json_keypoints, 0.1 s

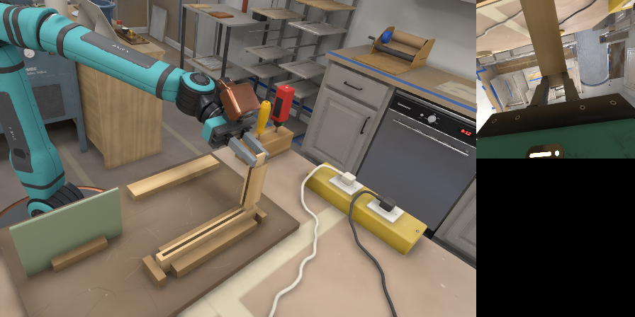R 633 321 208, 97 10 -21, -11 99 0, 27. Camera 1015 -86 584, -60 56 -57, 59 79 15
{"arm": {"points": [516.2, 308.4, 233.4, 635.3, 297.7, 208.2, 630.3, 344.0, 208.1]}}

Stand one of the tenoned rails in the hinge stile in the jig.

{"arm": {"points": [517.6, 308.0, 230.8, 635.1, 309.9, 204.4, 632.8, 331.1, 204.4]}}
